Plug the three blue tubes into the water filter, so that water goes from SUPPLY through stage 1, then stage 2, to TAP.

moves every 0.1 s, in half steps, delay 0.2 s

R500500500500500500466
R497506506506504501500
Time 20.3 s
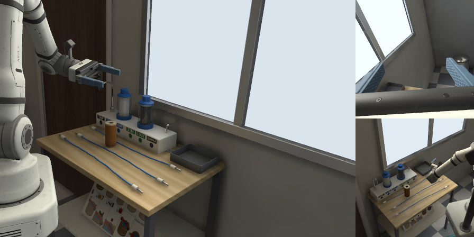C520 R449557499596512473472516405110e395484449

R493514517513508504500
R491524529521514508500
R490530535527518511500
R488532536529520511500
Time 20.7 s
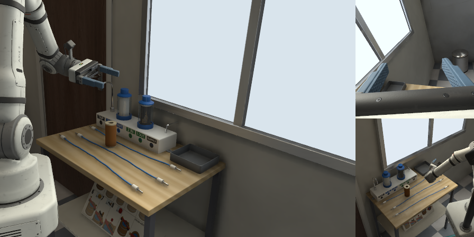C520 R448559502594516470467522408091e395485452

R485532538530520511500
R485534540530518511500
R487534538530518511500
R487534538530520511500
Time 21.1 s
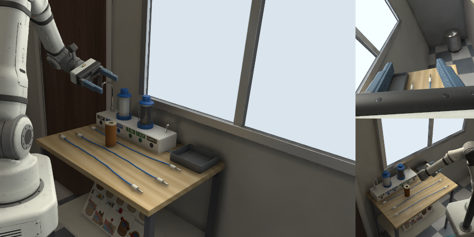C520 R444567511586533461450539423076e395489462

R487534540530520511500
R487534542530520511500
R485534542530520511500
R485532542530520511500
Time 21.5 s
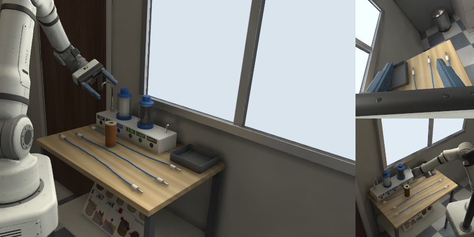C520 R441574519577548458437549439076e396491468

R485532542530520511500
R487532542532518512500
R487534542532518512500
R485532542530520511500
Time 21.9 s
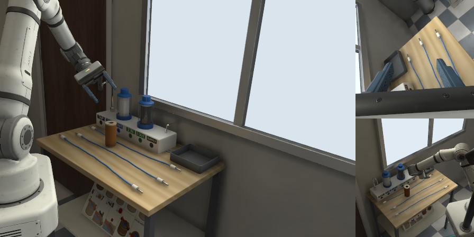C520 R437582529565566461424555465076e397494474

R484532544530520511500
R484532546530520511500
R484532544530520511500
R486532544530518511500
